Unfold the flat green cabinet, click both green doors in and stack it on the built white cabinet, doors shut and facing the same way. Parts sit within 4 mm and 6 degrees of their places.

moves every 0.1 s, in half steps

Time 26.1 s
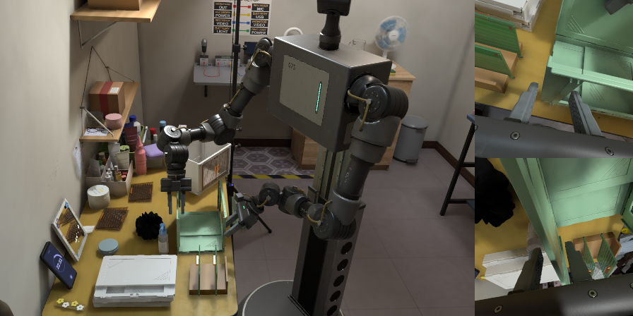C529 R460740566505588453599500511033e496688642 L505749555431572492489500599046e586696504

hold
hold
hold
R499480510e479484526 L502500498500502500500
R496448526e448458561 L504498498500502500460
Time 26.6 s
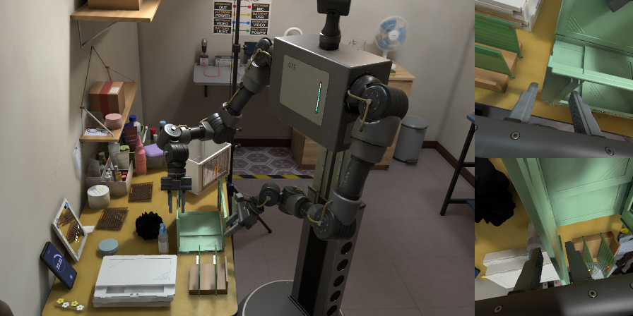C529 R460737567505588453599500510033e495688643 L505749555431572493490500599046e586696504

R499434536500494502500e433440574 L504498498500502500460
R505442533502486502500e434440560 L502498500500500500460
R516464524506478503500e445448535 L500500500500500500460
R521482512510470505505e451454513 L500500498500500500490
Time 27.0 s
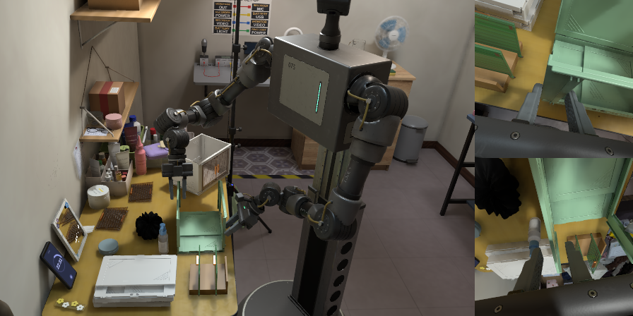C529 R462727573507590457598502521033e483677655 L505748555431572493490500599035e587696503

R526496504511464507500e454460500 L500500498500500502490
R526500502511462507500e457462492 L500500498500500502490
R526500504511462507500e459464488
R526498506511462507505e459462484
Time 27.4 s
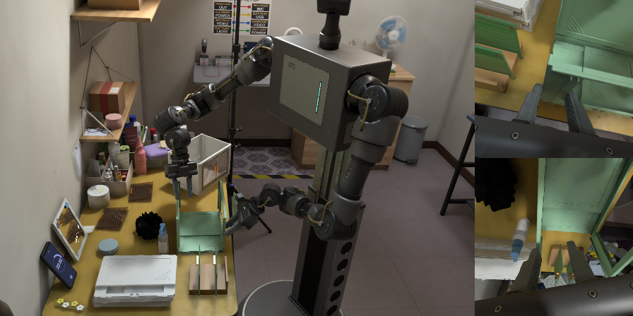C529 R467727573512593467589505546043e474669654 L505748555431572493490500600035e587696503

R526500504511462507500e462464480 L500500500500500500500
R524500504511462507500e462464476
R524500504511462507500e464466473
R524500504511462507505e465466469
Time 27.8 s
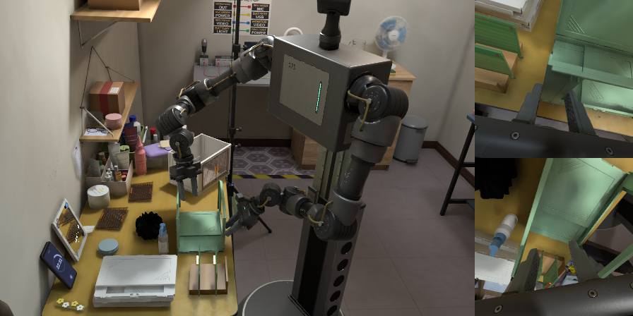C529 R472727574515596478573505568048e466662650 L505748555431572493490500600035e587696503

R524498504511462507500e467466465
R524498504511462507500e469466463
R524498504511462507500e472466459
R524500504511464507504e474466455
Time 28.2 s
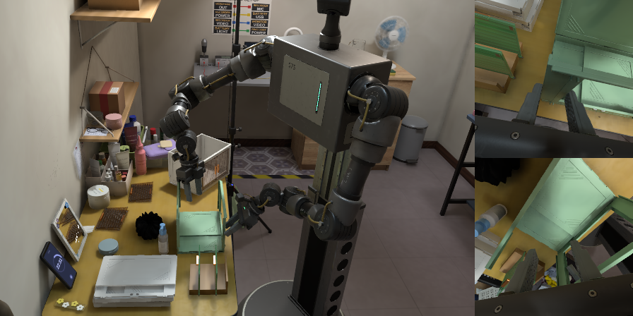C529 R476727575514598488555502584048e460655642 L505748555431572493490500600035e587696503

R524500502511462507500e476466452
R522500504511462507500e479468448
R522498502511462507500e481468446
R522498504511462507500e483468442
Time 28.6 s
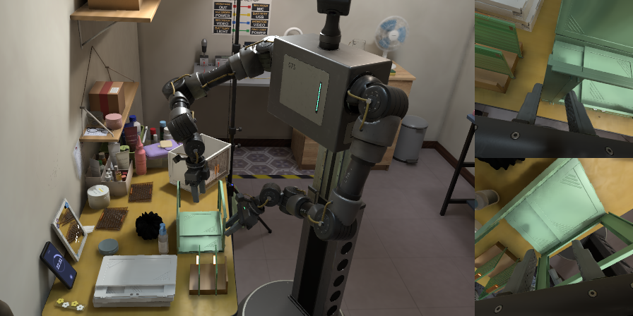C529 R480727576511599499531498595052e456648632 L505748555431572493490500600035e587696503

R522498502511462509500e484464438
R522500502511464509500e486462432
R520506502511466507500e492466433
R518516502510468505508e500478440
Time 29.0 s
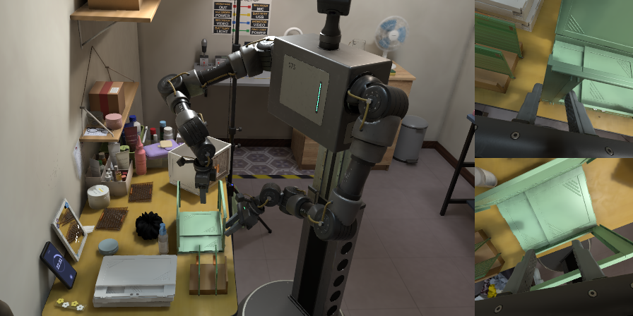C529 R485728577503599510503490599052e453641619 L505748555431572493490500600035e587696503

R514536503508474505500e505490448
R512554503506480505500e508498453
R508574503504488502500e515518463
R504592500502494502500
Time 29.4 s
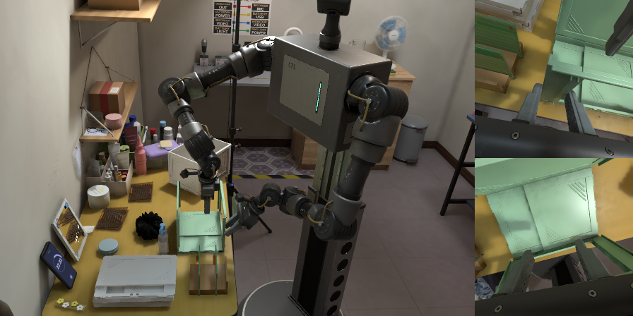C529 R487738577499599513491487599060e455641610 L505748555431572493490500600035e587696503

R502604500
R500610500500498500500
R500586500
R500540500
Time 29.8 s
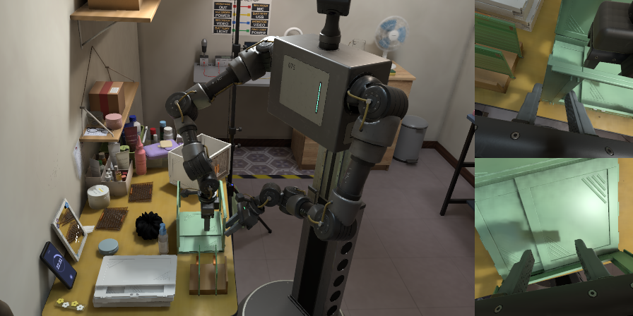C529 R487759577499599514490486598060e462653609 L505748555431572493490500600035e587696503

R500508498
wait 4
L502500500
hold
hold
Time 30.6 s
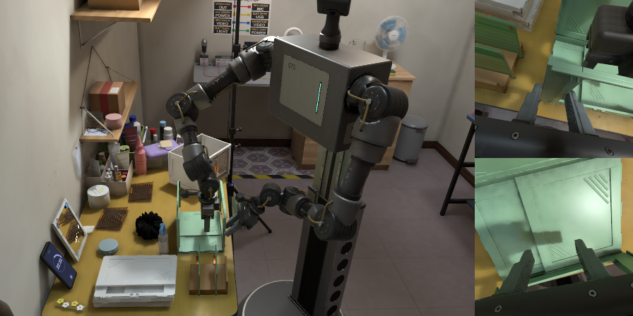C529 R487760577499599514490486599060e462654609 L505748555431572493490500599035e587696503

R500502500
R502514500
R504528500
R504536500
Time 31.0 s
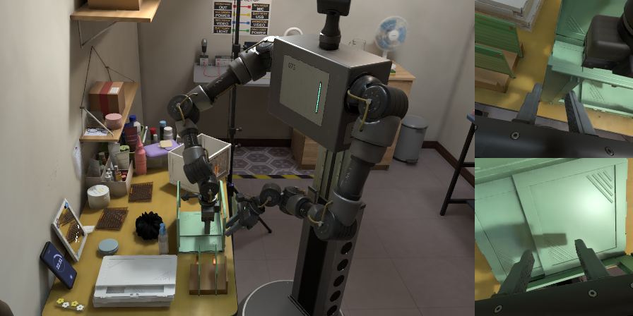C529 R488762577499599514490486599060e463656609 L505748555431572493490500599035e587696503

R502532498
R500520504
R501508510
R499502514
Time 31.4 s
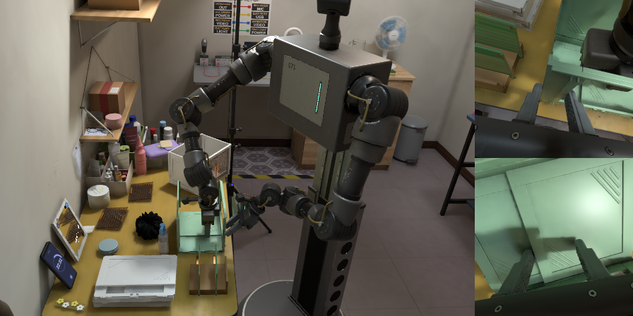C529 R488767578499599514490486599061e465658609 L505748555431572493490500599035e587696503

R499496514
R497470514502500502500
R497440514504500502500e476462502
R496424518506500501500
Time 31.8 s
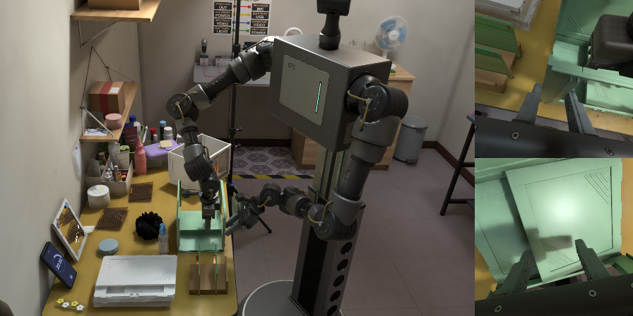C529 R488759580498599514490486599061e462655611 L505748555431572494491500600035e587696503

R496424526506500501500
R495428534508502501500
R494432542508502501500
R494436548510500501500e475454512
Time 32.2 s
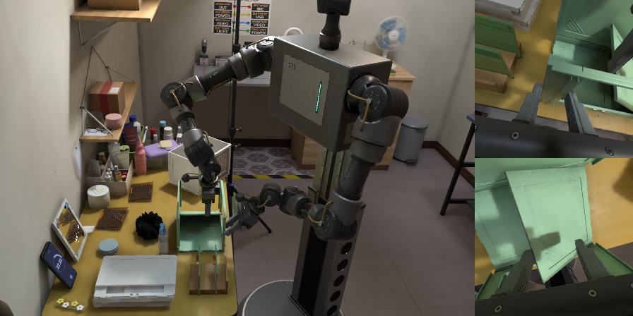C529 R487745586499599517491483598061e457646614 L505748555431572494491500600035e587696503

R493440556510500501500e474442504
R492446562512500501500e477446508
R492452568512500503500e479448512
R491460573512500503500e481450514
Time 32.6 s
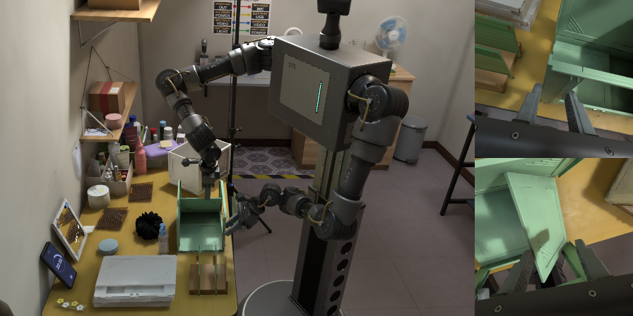C529 R486734597498597522491477597061e452635617 L505748555431572494491500600035e587696503

R491466577512500501500
R490476581512500501500
R491484577512500501500
R493494552
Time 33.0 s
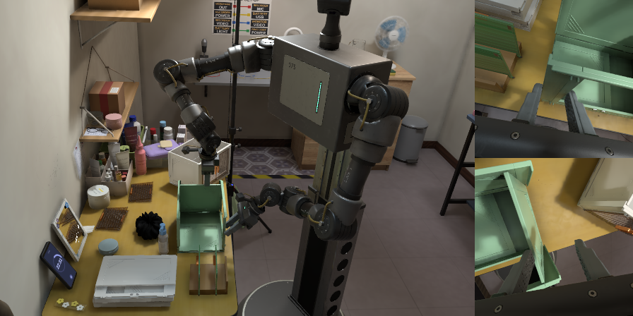C529 R485728612498596528491472595060e449629625 L505748555431572494491500600035e587696503

R496502524
hold
hold
hold
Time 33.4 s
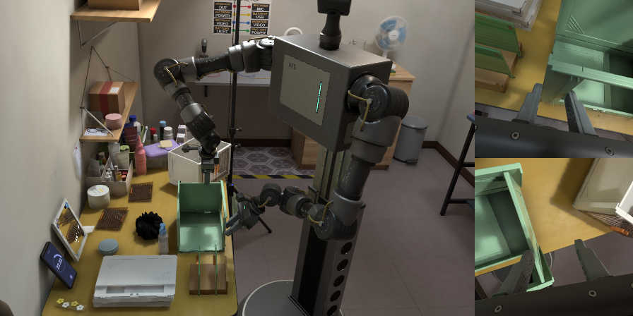C529 R485728613497596529490471595060e448629626 L505748555431572493491500600035e587696503

R499484492
R500470478498500500500
R502486452486500499500
R506520434474500498500
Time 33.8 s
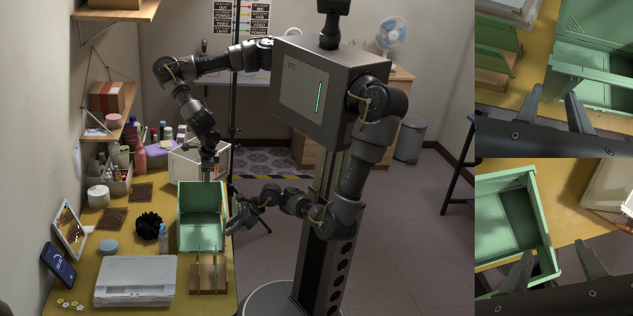C529 R485726607498597523490477597060e448626625 L505748555431572493490500600035e587696503

R507546422466500497500e506530525
R508556418462500496500
R508562418460500496500
R507566424462500496500
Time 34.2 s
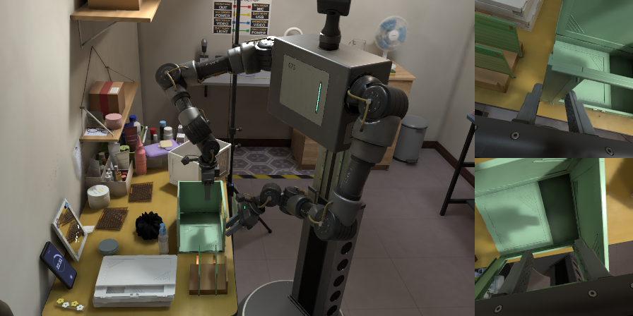C529 R487737591501600498490502599060e450634630 L505748555431572493490500600035e587696503

R503576442470502499500
R504586460480502500500e526562521
R502598480490500499500e530562507
R501600492e530560499
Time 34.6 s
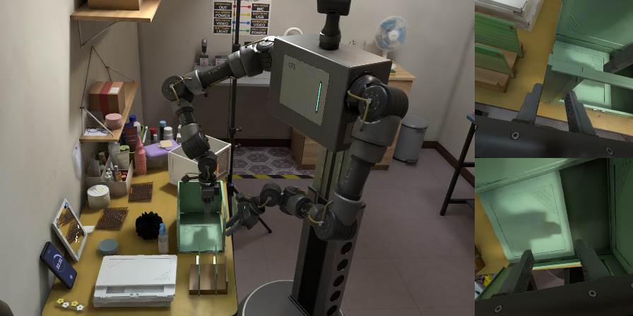C529 R487752584501599487491513599060e455647634 L505748555431572493490500600035e587696503

R500568498e522542500
R500528500498500502500e510518503
Re500500504
hold
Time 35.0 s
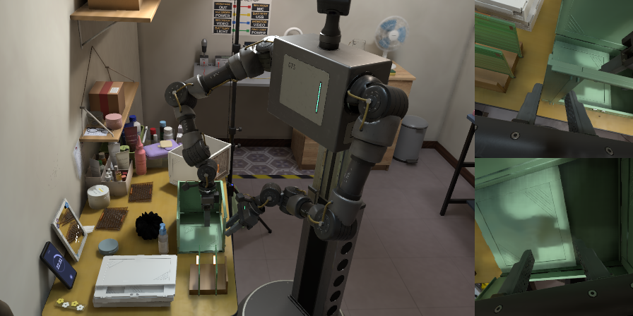C529 R487761583501599486490514599060e458652634 L505748555431572493490500600035e587696503

hold
R500514502
R500530502
R502538502
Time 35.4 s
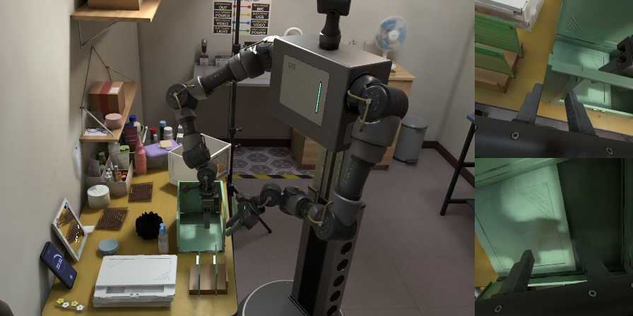C529 R487764584501599486490514599060e459654634 L505748555431572493490500600035e587696503

R502536498
R503522494
R503508490
R501500488
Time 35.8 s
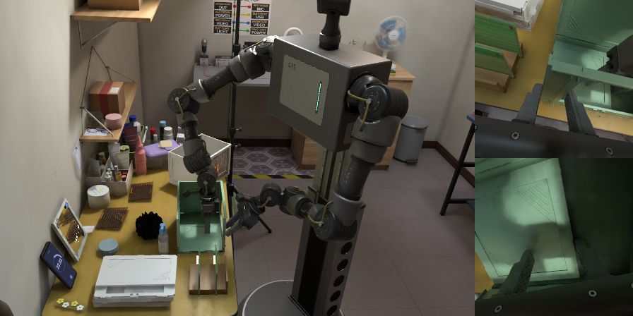C529 R487769582501599486490514599061e461657632 L505748555431572493490500600035e587696503

R501494488
R501472486498502498500
R501446486496502498500
R502430482494500499500
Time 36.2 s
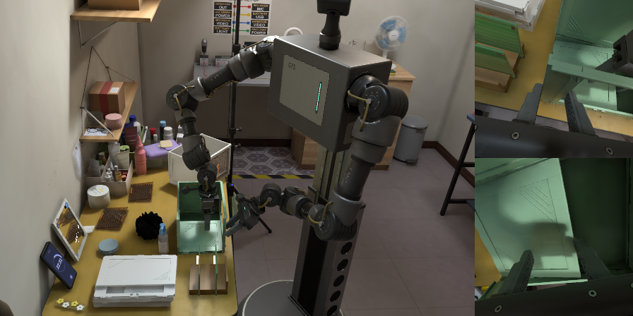C529 R487762581501599486491514599061e459654632 L506748554431572493490500599034e587696503

R502430476494500499500e478460500
R503432470494500499500e479460492
R503434464494500499500e481464486
R504436458492500499500e483468484
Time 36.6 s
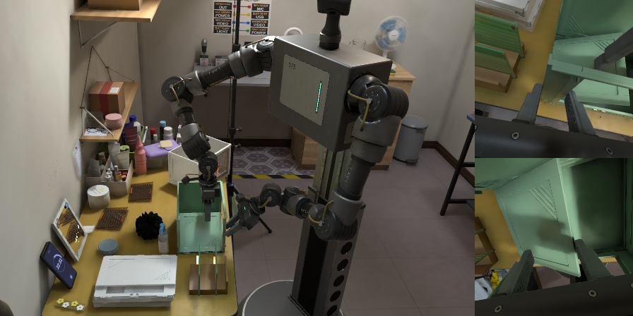C529 R488748576501599483490517598061e455647631 L506748554431572492489500599034e587696503

R504440452490502497500
R505446446490502499500
R505450442490500499500
R506454436490500499500
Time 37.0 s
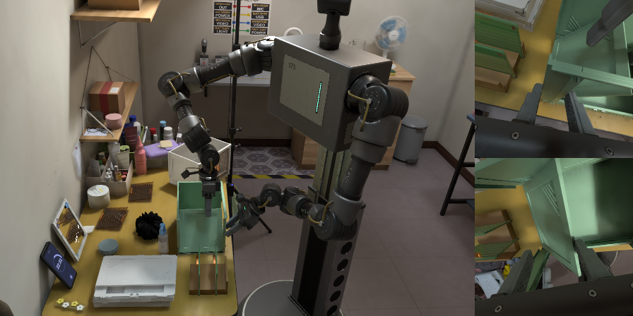C529 R489738568502598479491521597061e452641626 L506748554431572492489500599035e587696503

R506460434488500499500
R506468430488500499500
R506476430490500499500
R505482426490500499500e504492452
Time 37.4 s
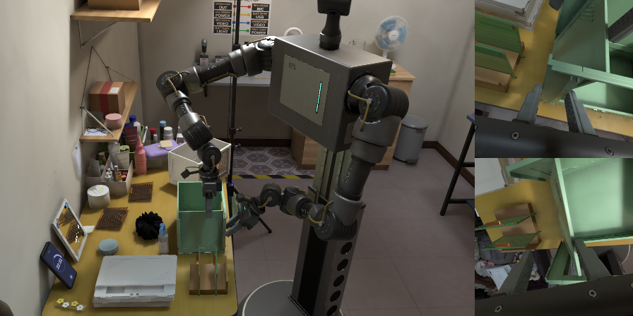C529 R490730554503596474491527596061e452638618 L506748554431572492489500599034e587696503

R505488428490500499500
R502496452
hold
hold
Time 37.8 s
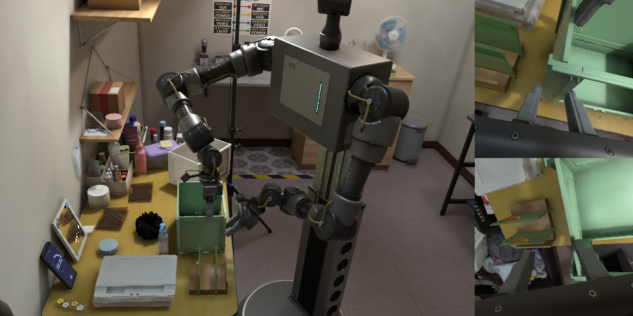C529 R491728545503596471491529595061e453636611 L505748554431572493490500599034e587696504

hold
hold
hold
R500468504 L502500498500500500512
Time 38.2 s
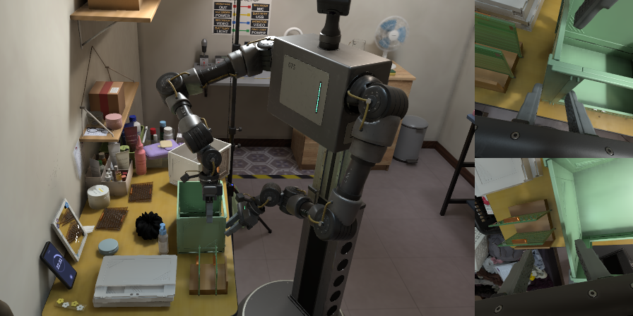C529 R491729546503595470491530595060e453637612 L505748555431572493490500599035e587696503

R499440510500496502500
R499438506500486504500
R504460498501474506500 L504496502
R505476490501466508500 L522474502500502500500
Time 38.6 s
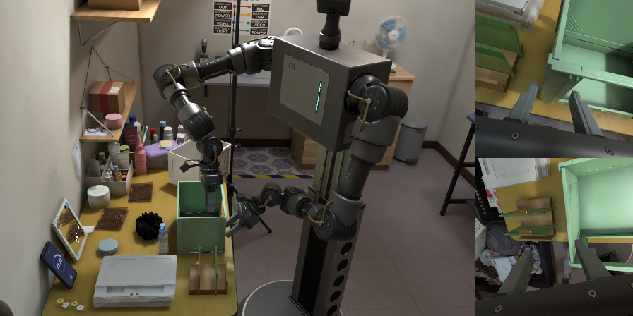C529 R491718547504595470479530593060e451630611 L506748555431572493490500599047e587696503

R503484484501460508500 L542454500
R503488484501460510500 L548446484500510500500
R505488484501460510500 L539450469498518502500e512488435
R505488484501460510500 L525454444495526506500e510470390
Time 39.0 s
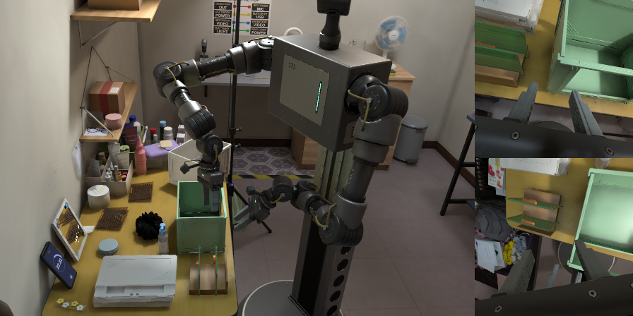C529 R492715544505596472452527584060e451626607 L515737551430571499499501600047e589695496

R501488484501460510500 L517458429495534506500
R501488484501460510500e502474474 L512460419495538506500
R503488484501460508500 L512460419495540506495
R503486484501460510500 L515460421495540506500
